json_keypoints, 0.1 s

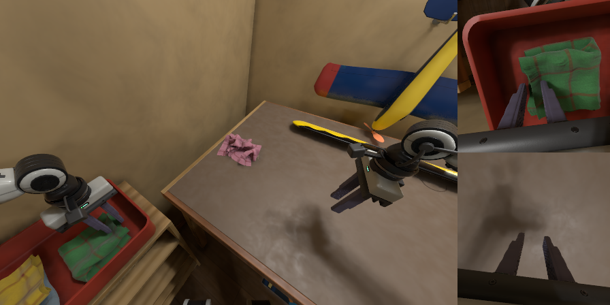R 375 -330 876, 3 14 -99, 91 -41 -2, 37. L 331 365 814, 0 1 -100, -83 56 1, 28. Base. Head 0 45. Camera 151 0 1312, 71 0 -71, 0 -100 0
{"right": {"points": [370.6, -346.1, 994.7, 348.7, -318.1, 876.6, 400.8, -341.6, 875.1]}, "left": {"points": [331.7, 364.3, 934.4, 311.4, 378.6, 814.6, 351.3, 351.3, 814.3]}, "base": [0.0, 0.0, 0.000], "head": [0.002, 0.786]}

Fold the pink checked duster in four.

{"left": {"points": [335.4, 361.2, 959.4, 316.2, 375.0, 839.5, 354.5, 348.9, 839.4]}, "head": [0.005, 0.785]}
